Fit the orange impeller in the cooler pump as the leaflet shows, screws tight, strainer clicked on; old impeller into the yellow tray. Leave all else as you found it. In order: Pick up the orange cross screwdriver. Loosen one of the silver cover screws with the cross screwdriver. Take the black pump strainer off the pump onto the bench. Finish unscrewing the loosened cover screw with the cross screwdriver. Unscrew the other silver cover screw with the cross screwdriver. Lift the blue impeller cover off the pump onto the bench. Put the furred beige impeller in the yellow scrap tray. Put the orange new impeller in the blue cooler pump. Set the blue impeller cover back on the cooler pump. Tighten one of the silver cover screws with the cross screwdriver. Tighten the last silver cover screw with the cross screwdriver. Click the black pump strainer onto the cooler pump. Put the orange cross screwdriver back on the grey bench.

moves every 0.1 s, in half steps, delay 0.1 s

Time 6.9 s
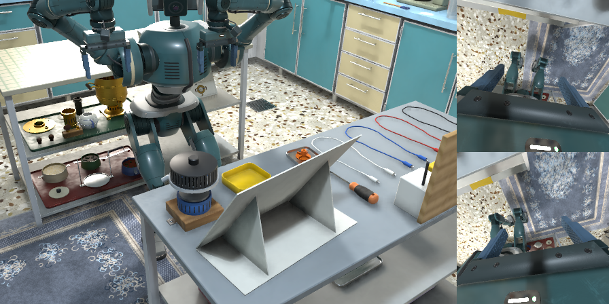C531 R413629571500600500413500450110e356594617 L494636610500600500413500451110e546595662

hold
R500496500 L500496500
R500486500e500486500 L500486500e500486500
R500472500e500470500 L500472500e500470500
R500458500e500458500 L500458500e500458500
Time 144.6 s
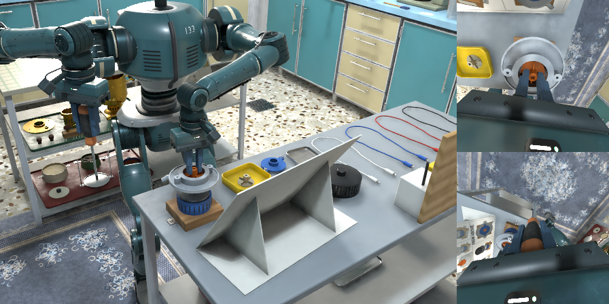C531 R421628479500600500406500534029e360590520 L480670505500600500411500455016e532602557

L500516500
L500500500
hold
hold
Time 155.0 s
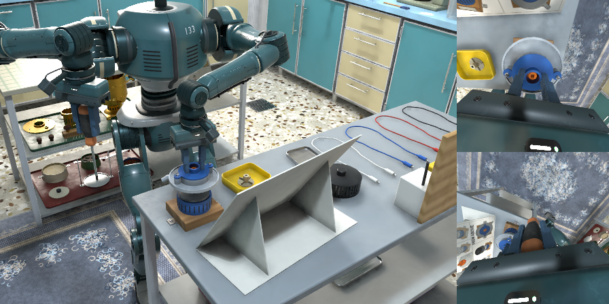C531 R421628479500600500406500534029e360591520 L480668505500600500409500459032e532601557

hold
hold
L500500500500500500515
hold
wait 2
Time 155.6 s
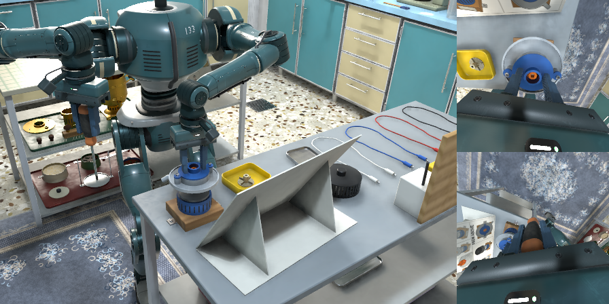C531 R421628479500600500406500534029e360591520 L480668505500600500409500459045e532601557

hold
hold
R527500510500482500500 L501472501
R555500521500462500500 L507446507500498500500
R582500531500444500500 L531440526500488500500
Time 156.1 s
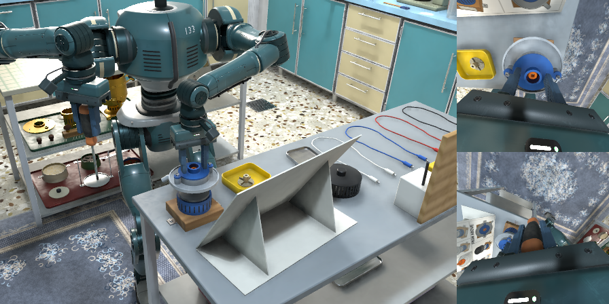C531 R423628480500600500405500530029e361590519 L480667505500600500409500459047e532601558

R595500536500434500500 L558452547501476501500
R603502539500428500500 L578466561501470501500
R606502541500426500500e578486479 L585476568501468501500
R604500540499426499500e582486483 L586482570501468501500
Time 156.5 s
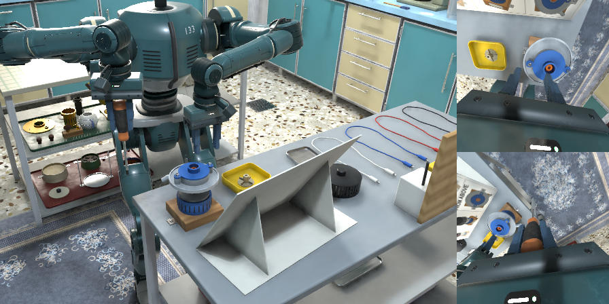C531 R442628487500600500401500484029e374589514 L491656513499600499415499447047e544594565

R600500539499428499500e582490486 L585482571503466500500
R585504531500436500500 L585482571501466499500
R565508523500450500500 L586480570501466499500
R541518516501472499500 L586482570503466500500e560496592
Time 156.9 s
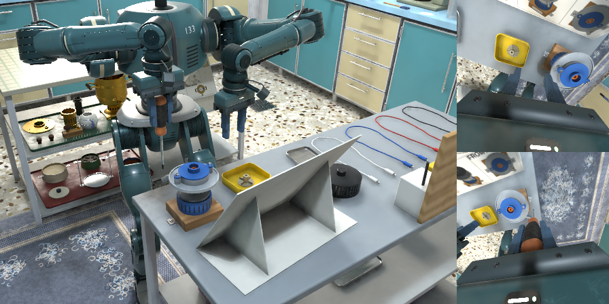C531 R465629495499600500425499434029e393587511 L511651529500600499433499426047e564591586

R523524509 L586480570501466501500e552494598
R508518503500498500500 L585480568501468501500
L578482564503470500500
L562486551501476499500
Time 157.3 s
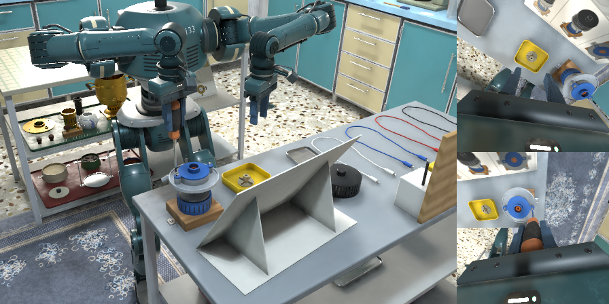C531 R469633497500600500431500428029e396589510 L529647543499600499452499412047e575591606

L544490536501482499500
L523496517
L508500506
L503500500500500500500
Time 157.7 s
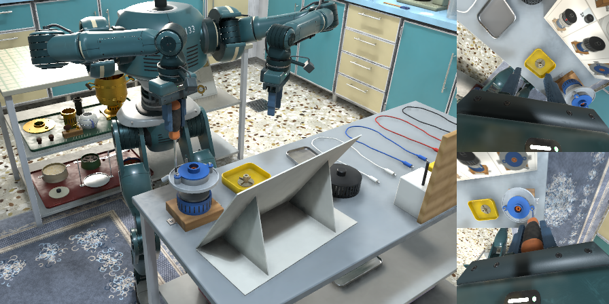C531 R469633497500600500431500428029e396589510 L537645550500600500462500408047e577593613

L500500500
hold
hold
R503502503
R507504504
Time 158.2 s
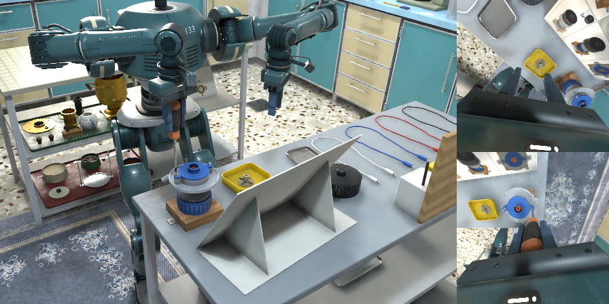C531 R469633497500600500431500428029e396589510 L537645550499600500462499408047e577593613

R506508503
R501508501
R500510500
R500508500
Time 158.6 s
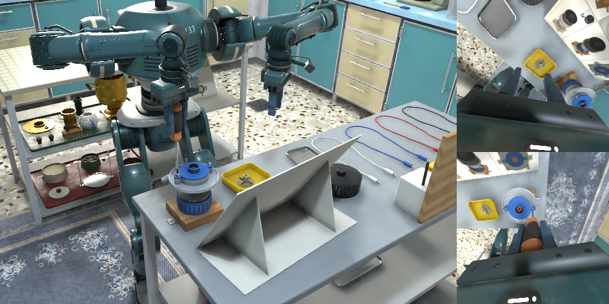C531 R470634497500600500431500428029e396589510 L537645550499600500462500408047e577593613

R500506500
hold
hold
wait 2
R499506499500548500500
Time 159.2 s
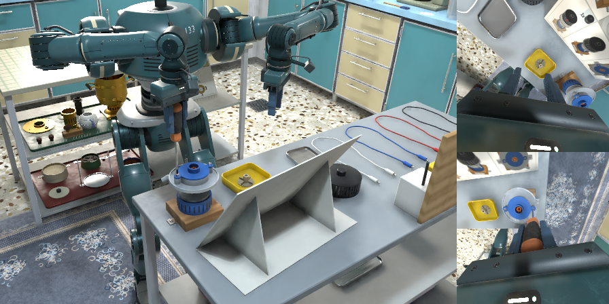C531 R470635497500600500431500428029e396589510 L537645550500600500462499408047e577593613

R499506499500596500500e496488504
R496508499500618500500
R496508501500620500500
R496506501500622500500
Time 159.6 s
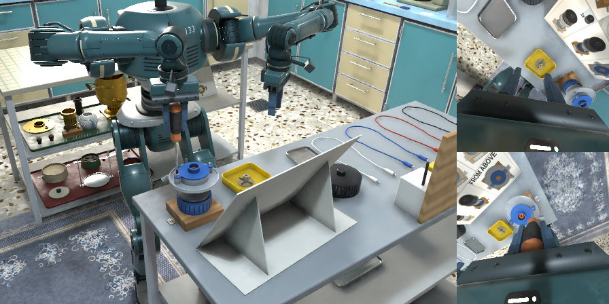C531 R469635497500600499400500495029e395587511 L537645550499600500462499408047e577593613

R497506503500622500500e496482507
R497506503501620499500
R499506504501620499500
R499506504501620499500e499480507
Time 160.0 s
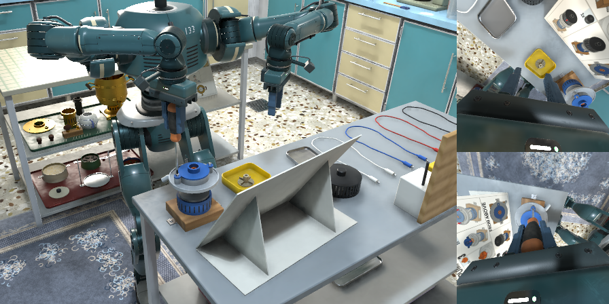C531 R469635498500600499425501566029e394584512 L537645550499600500462499408047e577593613

R501506504501620499500
R503506506501622499500
R503506506501622499500
R504506504501620499500e504480510
